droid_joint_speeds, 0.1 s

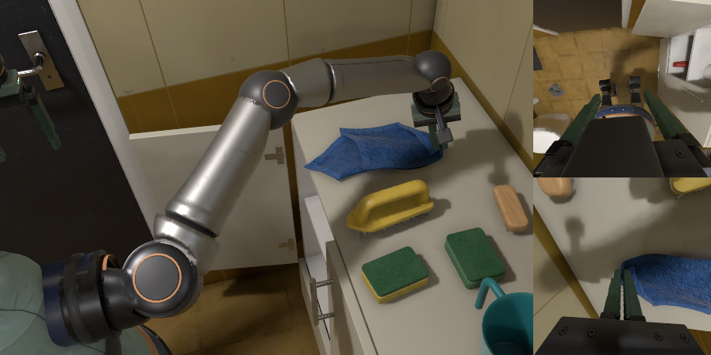R joints 119 38 109 54 57 60 110, 327 -766 884, 15 -26 -95, 30 93 -21, 4. L joints 135 4 -95 78 -46 97 -105, 346 -37 1084, 0 0 -100, 0 -100 0, 80. Torso joints 229. Camera -378 -351 1686, 67 -6 -74, -21 -97 -11

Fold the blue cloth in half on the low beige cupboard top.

[-0.04, 0.09, 0.17, -0.08, 0.19, -0.55, -0.50, 0.97, 0.00, 0.00, 0.00, 0.00, 0.00, 0.00, 0.01, 0.00, 0.000]
